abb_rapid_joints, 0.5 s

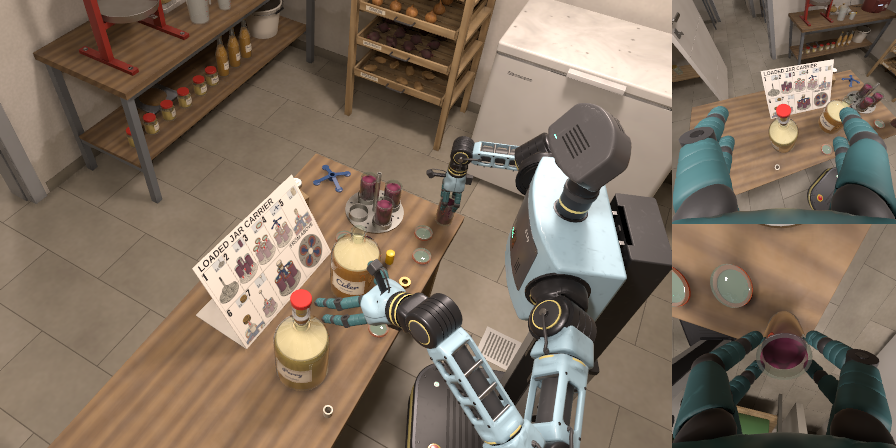R joints -50 34 35 119 -132 84 -99, 214 -469 855, 0 0 -100, 1 -100 0, 44, tips 19 -29 131, 19 31 131, -19 31 131, -19 -30 131. L joints 39 81 -6 124 -77 66 -89, 470 241 1306, 63 -53 -57, -64 -77 0, 112, tips 19 66 131, 19 -66 131, -19 -66 131, -19 66 131. Torso joints 797. Base. Camera 445 841 2198, 7 -65 -76, -99 -15 4
T_ROB_R: MoveAbsJ [-49.9,34.4,35.1,118.7,-132.0,83.5,-99.0], vmax, fine, tool0;
T_ROB_R: g_MoveTo 43.8;
T_ROB_R: Set_thumb [18.8,-29.3,130.8];
T_ROB_R: Set_index [18.6,30.7,131.2];
T_ROB_R: Set_middle [-18.6,30.7,130.9];
T_ROB_R: Set_ring [-18.6,-30.4,130.9];
T_ROB_L: MoveAbsJ [38.8,81.3,-5.9,124.1,-77.3,66.0,-88.8], vmax, fine, tool0;
T_ROB_L: g_MoveTo 111.7;
T_ROB_L: Set_thumb [18.6,66.1,131.0];
T_ROB_L: Set_index [18.6,-66.1,131.0];
T_ROB_L: Set_middle [-18.6,-66.1,131.0];
T_ROB_L: Set_ring [-18.6,66.1,131.0];
Set_torso [797.3];
Set_base [0.0,0.0,0.0];

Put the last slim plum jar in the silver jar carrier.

T_ROB_R: g_MoveTo 23.2;
T_ROB_R: Set_thumb [18.9,-1.4,119.8];
T_ROB_R: Set_index [18.6,-11.1,112.0];
T_ROB_R: Set_middle [-18.6,-11.5,111.9];
T_ROB_R: Set_ring [-18.6,10.8,112.0];
T_ROB_L: MoveAbsJ [38.9,81.3,-6.0,124.1,-77.4,66.0,-88.8], vmax, fine, tool0;
Set_base [0.2,0.1,0.0];
